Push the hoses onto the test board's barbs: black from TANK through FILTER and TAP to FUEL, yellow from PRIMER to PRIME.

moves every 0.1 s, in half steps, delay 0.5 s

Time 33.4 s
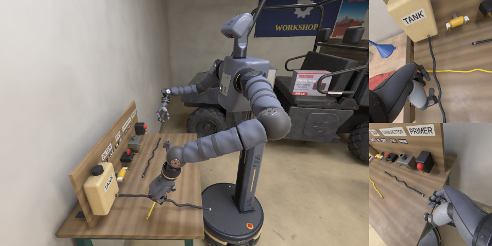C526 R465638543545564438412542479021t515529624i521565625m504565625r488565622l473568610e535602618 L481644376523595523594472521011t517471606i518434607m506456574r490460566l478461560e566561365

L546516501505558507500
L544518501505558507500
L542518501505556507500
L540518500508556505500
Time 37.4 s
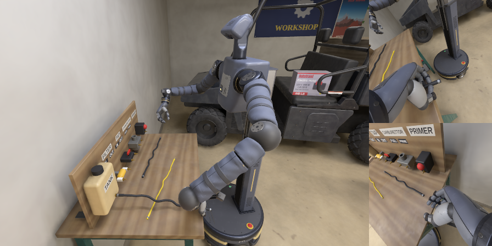C526 R465638543545564438412542479021t515529624i521565625m504565625r488565622l473568610e535602618 L518667376520598499492500400000t518464605i519444608m506456572r490460564l479461558e562573367

L485472561500454482500t502482489i504518488m500500497r500499497l500499498
L483476564500448484500t503480487i505520485m500500497l500499498
L481478564499446488500t503477485i505522483
L477478560499446492500t503475483i506524481m500499498r499499499l500499498
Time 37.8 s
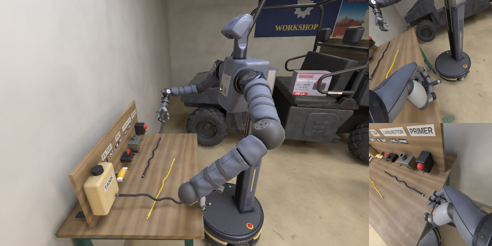C526 R465638543545564438412542479021t515529624i521565625m504565625r488565622l473568610e535602618 L518662380526597500502500400000t518464606i519444608m506456568r490460561l479461555e564571367

L474478553496444496500t503474482i506525480
L472480551494444495500r500499499l500499499
L469482547494446495500r500499499
L465486542495446493500
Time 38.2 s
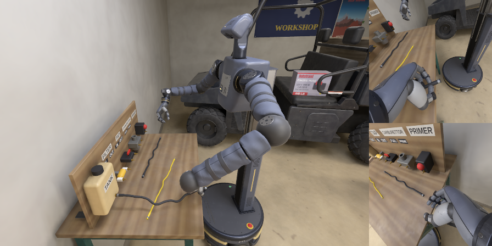C526 R465638544545564438412542479021t515529624i521565625m504565625r488565622l473568610e535602618 L515657394536593511537497407000t518464606i519444608m506456564r490459558l479460552e567567365

L462488538495444493500r500499499
L460488534493444493500i506526479
L459490528495448491500
L459490524495450491500
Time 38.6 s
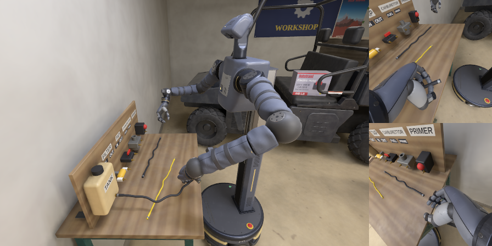C526 R465638544545564438412542479021t515529624i521565625m504565625r488565622l473568610e535602618 L510652406533592523571492430000t518463606i519444608m506455563r490458557l478459551e573564364

L456492519495448489500e470496503
L452494517495446487500
L450496513495444487500
L449498506495444487500
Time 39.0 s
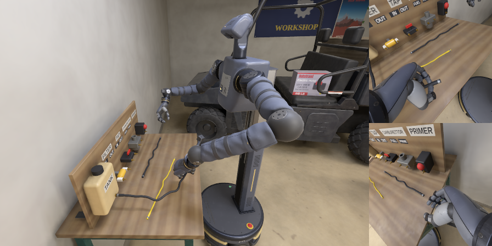C526 R465638544545564438412542479021t515529624i521565625m504565625r488565622l473568610e535602618 L501649415527592530592485465000t518463606i519444608m506455563r490457556l478459551e574562364

L447498502498444486500
L448498500500446484500t503477484i505524482m500500499
L448498494502446484500t502480488i504520486r499499499l500499499
L447500492504446486500t502484491i504517489m500499499
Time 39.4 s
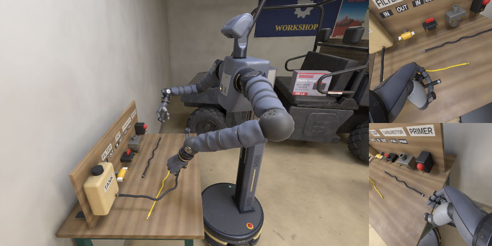C526 R465638544545564438412542479021t515529624i521565625m504565625r488565622l473568610e535602618 L491648419521591537597476502000t518463606i519444608m506455563r490457556l478459551e567562365

L447502488504446486500t501487493i503514491
L447502484506448485500
L446502480510448485500e453506521
L446502476510448487500m500501501l501500501e455502521
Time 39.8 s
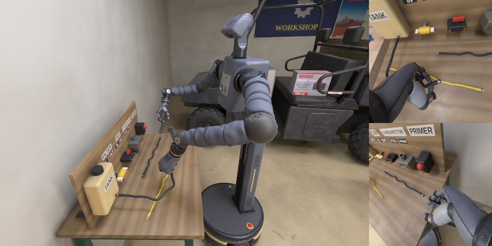C526 R465638544545564438412542479021t515529624i521565625m504565625r488565622l473568610e535602618 L480647420515589543585466540000t518464606i519444608m506455562r490457556l478459551e558565367

L449504472511448487500
L449504468513448487500r500500501
L449506466513448489500t501485492i503515491
L452504464515450492500t502483489i504518488l500501500
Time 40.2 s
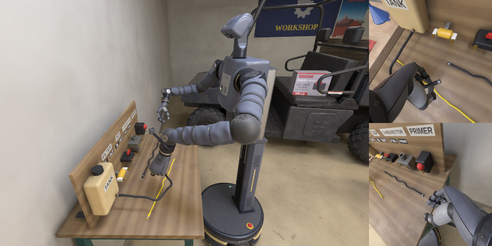C526 R465638544545564438412542479021t515529624i521565625m504565625r488565622l473568610e535602618 L468648417506586551559456568000t518464606i518444609m506454562r489457555l478458550e548568371

L455504467513458493500t503480487i505520486
L461504471511468495500t503477485i505522483
L468502484506478499500
L475500491504488500500t503480487i505520485r500500499
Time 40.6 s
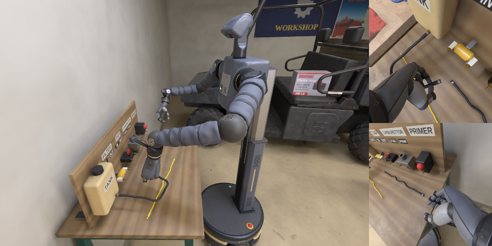C526 R465638544545564438412542479021t515529624i521565625m504565625r488565622l473568610e535602618 L456648411492581559524444580000t518464606i518445609m506455562r489457556l478458551e539570376

L482500496t502484491i504517489m500499499l500499499
L490500499500500500500t501487492i503514491
L496500500l501500500
hold
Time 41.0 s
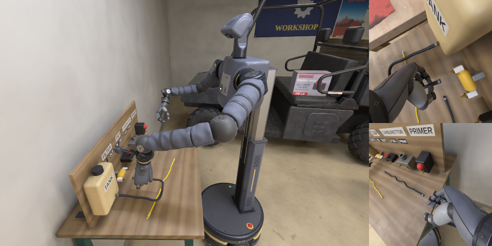C526 R465638544545564438412542479021t515529624i521565625m504565625r488565622l473568610e535602618 L446649405478576562498437577000t518464606i519445609m506455563r490457556l478458551e533573380

Lm500501501
hold
hold
L496502498499500506500
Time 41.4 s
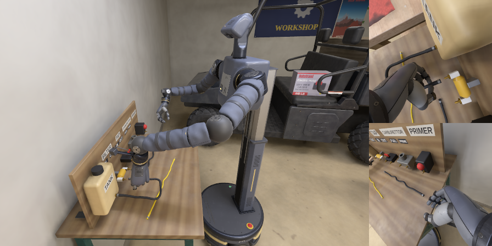C526 R465638544545564438412542479021t515529624i521565625m504565625r488565622l473568610e535602618 L442649405476575561495436577000t518464606i519445609m506454562r490457555l477458550e530574383

L492506497501500512500
L492506497
L492502497
L492500499500500502500
L492500501e492494503
L492500501
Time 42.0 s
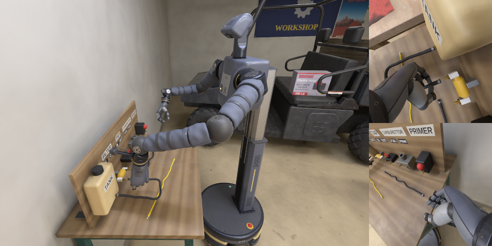C526 R465638544545564438412542479021t515529624i521565625m504565625r488565622l473568610e535602618 L441649405474575561497436577000t518465606i519445609m506455563r490457555l478458550e530574383

L490498501
L488498501t501485492i503515491
L484498502t502482489i504517488
L479498504t502479487i504520486
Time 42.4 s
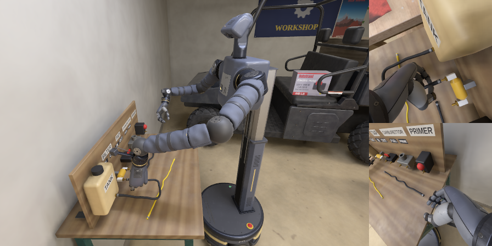C526 R465638544545564438412542479021t515529624i521565625m504565625r488565622l473568610e535602618 L440650404471574561499436577000t518465606i519445609m506455563r490457555l478458550e530575383

L475496507t503477485i505522483
L473498507t504475483i506524481
L467496506t504473481i506526479
L467496508
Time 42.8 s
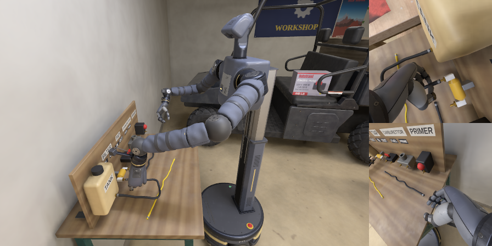C526 R465638543545564438412542479021t515529624i521565625m504565625r488565622l473568610e535602618 L438650404471574561499436577000t518464606i519445609m506455563r490457555l478458550e528574384

hold
hold
R494504501
hold
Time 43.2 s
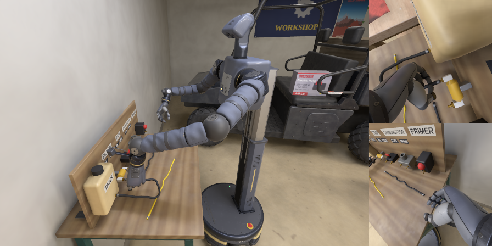C526 R466638543545565439412542479021t515529624i521565625m504565625r488565622l473568610e535602618 L437650405471574561499436577000t518464606i519445608m506455563r490457555l478458550e527575386

L483498504
L492498503
R492504499 L496498500
L500498498
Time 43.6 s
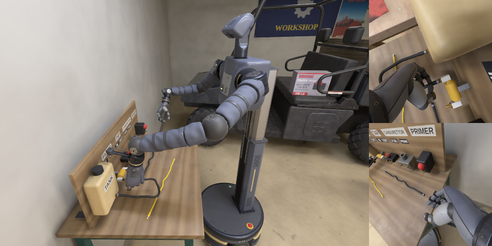C526 R466638543545565439412542479021t515529624i521565625m504565625r488565622l473568610e535602618 L436650405471574561498436577000t518463606i519444608m506455563r490457555l478458550e525575387

hold
L498498500
R500500498 L498498498t503479486i505521484m500500502r500501502l500501501
Lt501492495i502507494m500501506r500502506l501502505
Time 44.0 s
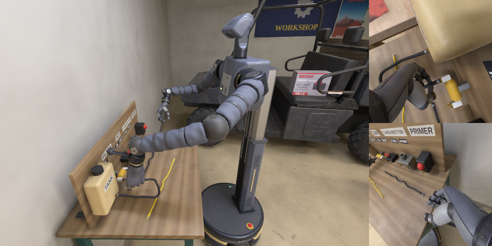C526 R465638544545564438412542479021t515529624i521565625m504565625r488565622l473568610e535602618 L436650405471574561499436577000t518463606i519444608m506455563r490457555l478458550e526575386

Lt500504501i499493499m500501510r501504507
Lt500508500i499490499m500501509r500502507l501502507
Lt499509501i498489499m500500506
L500500500i499494500r500499503l500500504
L500500502t500502500i500499500r500500502l500500502
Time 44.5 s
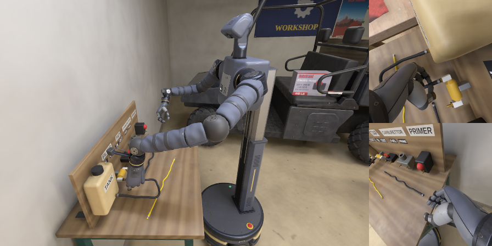C526 R465638544545564438412542479021t515529624i521565625m504565625r488565622l473568610e535602618 L436650405471574561499436577000t518464606i519444609m506455563r490457556l478458550e527574385

L500500504t500499500
Lr500500501
L498500500
hold
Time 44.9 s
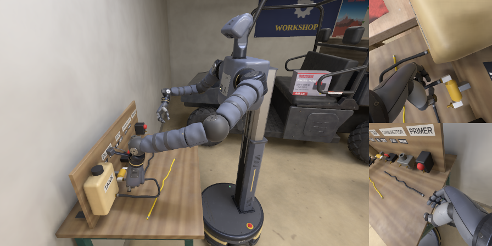C526 R465638543545564438412542479021t515529624i521565625m504565625r488565622l473568610e535602618 L436650404471574561499436577009t518470606i518436607m506457573r490460564l479461558e527574385

hold
hold
L502494496
L507488495
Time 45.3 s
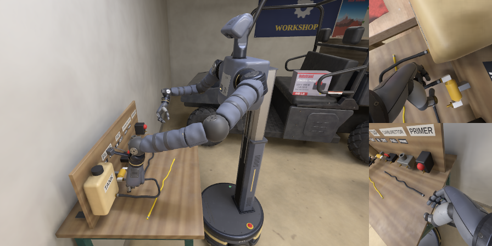C526 R465639543545564438412542479021t515529624i521565625m504565625r488565622l473568610e535602618 L436650405471573561499436577011t517472607i518434607m506456574r490460566l479461560e527574385

L510478497498502500500
L514472504496508500500
L517470526494518501500
L518472556490528501500
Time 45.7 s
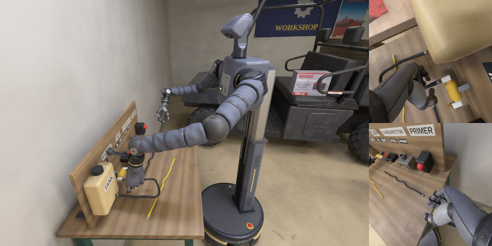C526 R465639543545564438412542479021t515529624i521565625m504565625r488565622l473568610e535602618 L436650404471573561499436577011t517471607i518435607m506456574r490460566l479461560e527575386

L516480586486536502500e490482503
R500500502 L516488608483542504500e478486514
L515494618483544506500e473494521
L515500620483544506500e466502530
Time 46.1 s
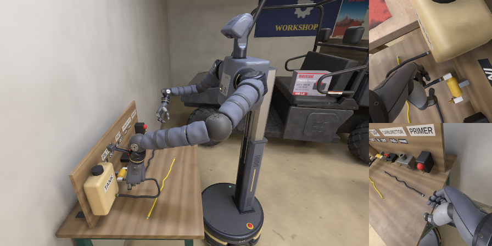C526 R465638543545564438412542479021t515529624i521565625m504565625r488565622l473568610e535602618 L438645405474575561503437578011t517471607i518435607m506456574r490460566l479461560e529572383

L515506620485542508500e464502534
L515508620487542509500
L515512620487542511500
L515516620487542513500
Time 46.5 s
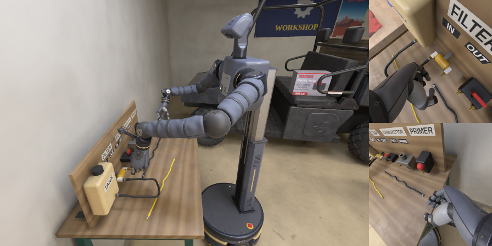C526 R465638543545564438412542479021t515529624i521565625m504565625r488565622l473568610e535602618 L443641424488581558527447580011t517471607i518435607m506456574r490460566l479461560e527569383

L517518619489544513500e462512554
L517520617490544513500e461510560
L513522616490544515500e465512562
L513524614492546517500
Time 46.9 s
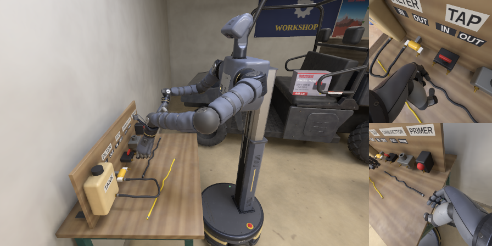C526 R465639543545564438412542479021t515529624i521565625m504565625r488565622l473568610e535602618 L446643450501587550555458572011t517471607i518435607m506456574r490460566l479461560e520570391

L514526608492548519500
L515526602494548519500e479520562
L514528594496548520500e484518557
L509526583498548520500e491518545
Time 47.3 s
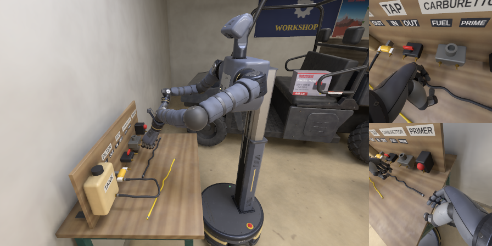C526 R465638544545564438412542479021t515529624i521565625m504565625r488565622l473568610e535602618 L450647476507591541579471553011t517471607i518435607m506456574r490460566l479461560e511572403

L509524567500544518500e494516536
L506520553502536516500
L504514533503526510500
L502508516501516506500
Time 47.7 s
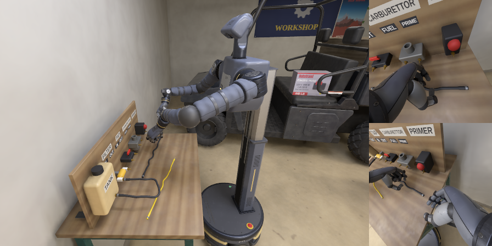C526 R465638544545564439412542479021t515529624i521565625m504565625r488565622l473568610e535602618 L453653499507594532596485522011t517471607i518435607m506456574r490460566l479461560e505577417

L501502508
hold
hold
hold
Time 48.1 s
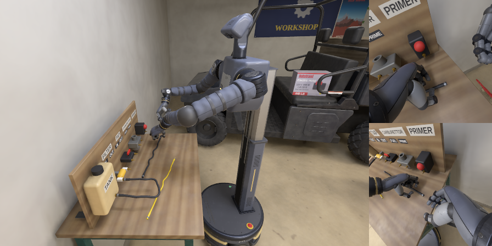C526 R465639544545564438412542479021t515529624i521565625m504565625r488565622l473568610e535602618 L455658513505595530600498492011t517471607i518435607m506456574r490460566l479461560e504580426

L500506500
L500514500
L502522502
L502526504
L502524504
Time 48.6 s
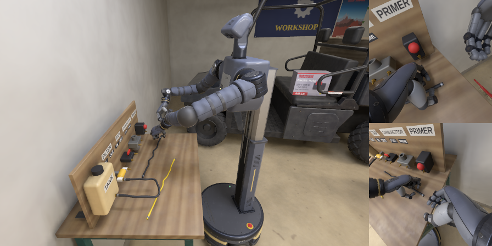C526 R465638544545564438412542479021t515529624i521565625m504565625r488565622l473568610e535602618 L455659514504595530599500487011t517471607i518435607m506456574r490460566l479461560e504581427

L500520504t500497500i500504501
L500514502t500496500
L500508502i500505500
Lt500497500i501506500
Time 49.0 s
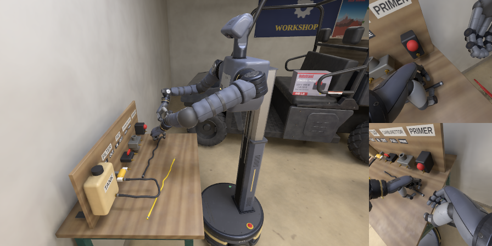C526 R465638544545564438412542479021t515529624i521565625m504565625r488565622l473568610e535602618 L455662515504595530599500487011t517471607i518435607m506456574r490460566l479461560e504583428

L502504500
Lt500498500i501505500
Lt500498500i500505500
Lt500498500i500505500
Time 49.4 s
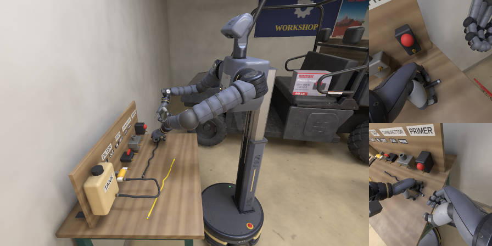C526 R465638544545564438412542479021t515529624i521565625m504565625r488565622l473568610e535602618 L455666515504595530599500487007t517469607i518437608m506456574r490460566l479461560e505586429

Lt500497500i500500499
Lt501490495i502510494m500500499r500500499l500500499
Lt502480488i504519486m500500497r500500497l501500497
L500502498t504474481i506526479
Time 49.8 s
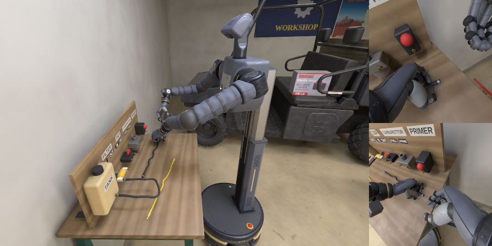C526 R465638544545564438412542479021t515529624i521565625m504565625r488565622l473568610e535602618 L455666516504595531599500487002t518466606i519443608m506456574r490460566l479461560e505587430

L500496498t504475482i506525480m500500497r500500497
L500484498m500500497r500500497l501499497e495484493
L499456494502500500500t503478485i505522483m500500497e490468483
L499428490504500498500t502482489i504520487m500500497r500500497e489454471
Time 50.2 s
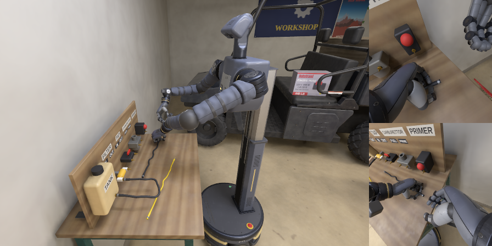C526 R465638544545564438412542479021t515529624i521565625m504565625r488565622l473568610e535602618 L455666516504595531599500487000t517465606i519444608m506456574r490460566l479461559e505587430

L498400486508500497500t502486492i504516490m500500497r500500497l500500498e491438457
L498378484513500495500i503516490m500500497l500500498e494424447
L498364480517500492500m500500497r500499497l500500498e498418445
L498360480519502490500t502482489i504518487m500500497l500499498e506420442
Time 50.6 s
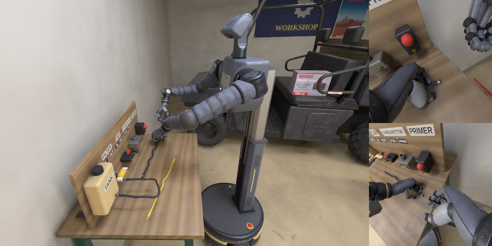C526 R465639544545564438412542479021t515529624i521565625m504565625r488565622l473568610e535602618 L455665515504595531599500487000t518463606i519445608m507456570r490460562l479461556e505585429

L496362477523502489500t502480487i504520485e512422445
L497364475525502489500t503477485i505522483m500499498r499499499e518428448
Re498498500 L497364472525500489500t504475483i506524481l500499499e524434446
Re498498500 L496366465526500487500t504473480i506526478r499499499e530444449
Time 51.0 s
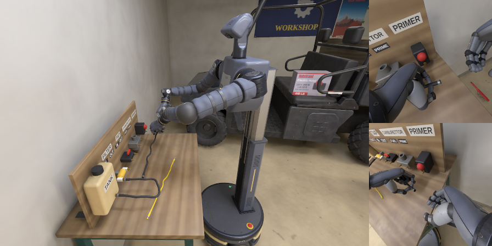C526 R465638544545564438412542479021t515529624i521565625m504565625r488565622l473568610e535602618 L454645513506593536599499488000t518464606i519445609m507456566r490460559l479460553e503573420

L497374453524498485500r500499499e536454446
L499382439522492484500r500498499
L507402422518484480500
L515422405515476475500
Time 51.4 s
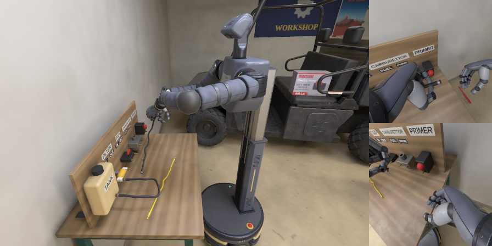C526 R465639544546564438412542479021t515529624i521565625m504565625r488565622l473568610e535602618 L454614509513585551599493486000t518464606i519445609m507456563r490459557l479459551e506556408

L524446392512466469500e568476435
L529466385510458465500
L533480385510456465500
L537490389512454465500
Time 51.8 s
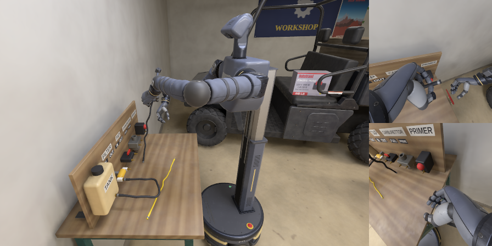C526 R465639544545564438412542479021t515529624i521565625m504565625r488565622l473568610e535602618 L454586499519573566598486488000t518464606i519445609m507455563r490458556l478459551e513546396

L536498391518454466500
L536502393522454468500e594510452
L538510396525454473500
L538518398527454475500
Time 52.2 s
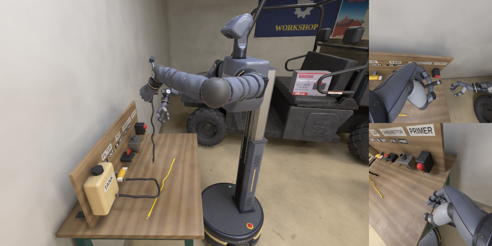C526 R465639543546564438412542479021t515529624i521565625m504565625r488565622l473568610e535602618 L458573477515562577593465509000t518463607i519445609m507455563r490457556l478459551e528542382

L537532402527454477500t504475481i506525479
L535546407522454480500t503477484i505523482l500499500
L527570423512456481500t502481488i504520486m500499499r500499499l500499499
L519588440500460480500t502485491i504516490m500499498
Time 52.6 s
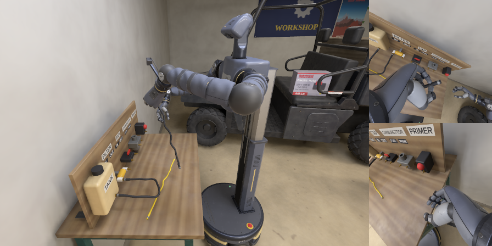C526 R465638544545564438412542479021t515529624i521565625m504565625r488565622l473568610e535602618 L465571454501549587574441532000t518463607i519445609m507455563r490457556l478459551e547543370

L504608462487466476500i503516490m500499499r500500499
L486620478477474475500t502482488i504519487
Re500500500 L468624494471482475500t503479486i505521485m500501501r500501500l500500501e418500509
L454624501469488474500t503477484i505523482e389500520
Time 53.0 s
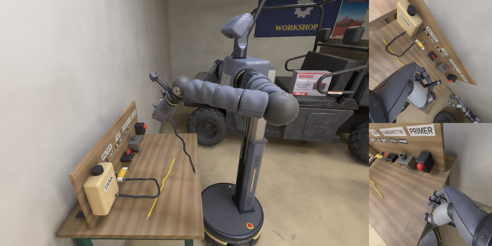C526 R465638543545564438412542479021t515529624i521565625m504565625r488565622l473568610e535602618 L472577432475533591550424541000t518464607i519445609m507455563r490457556l478458551e570550364

L441620501467492474500t504475482i506524480r500500501
L435618503467492474500t504473479i506526477m500500501
L429612504468494476500
L427604504470496479500e375526573
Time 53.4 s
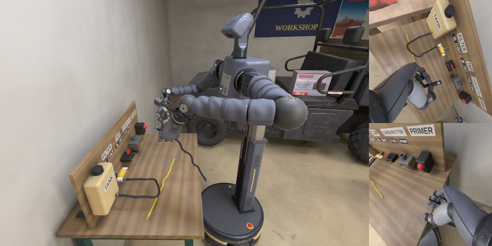C526 R465638543545564438412542479021t515529624i521565625m504565625r488565622l473568610e535602618 L473599422459544580525421556000t518464607i519446609m507454561r490456555l478458550e571553364

L433586505476498481500
L441564503481500486500
L458540501489500493500t504473479
L472518501494498497500
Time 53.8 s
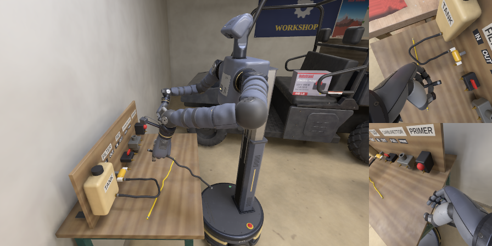C526 R465638543545564439412542479021t515529624i521565625m504565625r488565622l473568610e535602618 L461627421465569564506434575000t518464607i519446609m507455562r490457556l478458551e546555370

L484504500t504474481i506526479
L492500501t503478485i505523483m500499499r499500499l500500499
Lt502482489i504519487m500499498r499499498
Lt502486491i503515490
